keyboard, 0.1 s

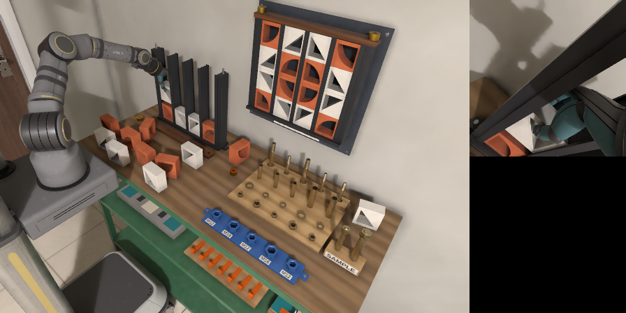R -268 636 1260, 9 99 7, 66 -11 74, 24, tips 13 20 104, 17 57 105, 3 56 104. Base. Camera 1599, 3 63 78, 100 -4 0

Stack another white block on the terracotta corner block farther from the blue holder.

> f3 x15
